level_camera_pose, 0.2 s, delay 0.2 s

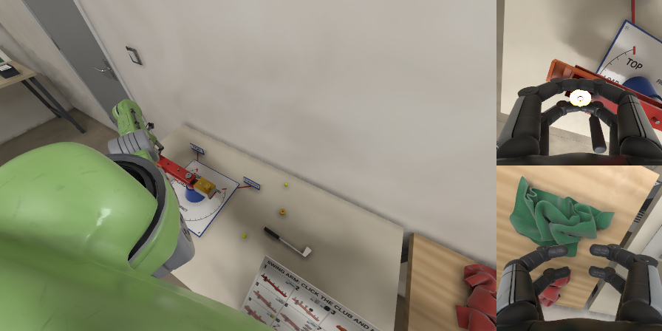R 653 649 -235, 0 100 0, -98 0 21, 28, tips 18 -22 130, 18 22 130, -18 22 130, -18 -22 130. L -462 682 584, 0 100 -1, 99 0 -16, 0, tips 19 3 130, 18 -7 132, -18 -3 131, -18 6 131. Base. Camera 845, 0 79 61, 100 0 0
R663662191500600500402500521028t500500500i500500500m500500500r500500500 L384670396500600499599500484000t500500500i500500500m500500500r500500500 B500500500

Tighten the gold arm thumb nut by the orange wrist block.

Ri500501500 L385671396500600499599500483000t499507499i500499497m500495497r500502497
